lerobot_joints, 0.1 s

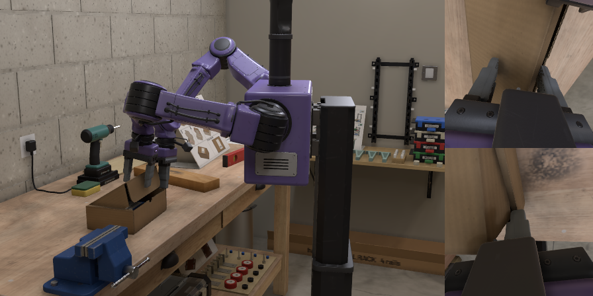R joints 132 35 31 119 -53 -47 77, 434 -157 967, 3 16 -99, -16 -97 -16, 0. L joints 104 11 71 92 -61 -83 5, 485 -44 1012, 17 -3 -99, -97 16 -17, 61. Torso joints 824. Base. Camera -48 1581 1487, 16 -96 -22, -99 -16 0
{"right_j1.pos": 131.6, "right_j2.pos": 34.7, "right_j3.pos": 31.0, "right_j4.pos": 119.2, "right_j5.pos": -53.0, "right_j6.pos": -46.8, "right_j7.pos": 77.4, "right_grip.pos": 0, "left_j1.pos": 104.4, "left_j2.pos": 10.6, "left_j3.pos": 71.3, "left_j4.pos": 92.2, "left_j5.pos": -61.5, "left_j6.pos": -83.4, "left_j7.pos": 5.1, "left_grip.pos": 65, "t1.pos": 823.9, "forward.pos": 0.0, "left.pos": 0.0, "turn_left.pos": 0.0}

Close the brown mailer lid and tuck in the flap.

{"right_j1.pos": 130.6, "right_j2.pos": 34.3, "right_j3.pos": 31.0, "right_j4.pos": 118.8, "right_j5.pos": -53.1, "right_j6.pos": -46.6, "right_j7.pos": 77.2, "right_grip.pos": 0, "left_j1.pos": 104.2, "left_j2.pos": 10.4, "left_j3.pos": 71.1, "left_j4.pos": 91.9, "left_j5.pos": -62.9, "left_j6.pos": -82.6, "left_j7.pos": 5.0, "left_grip.pos": 65, "t1.pos": 823.4, "forward.pos": 0.0, "left.pos": 0.0, "turn_left.pos": 0.0}
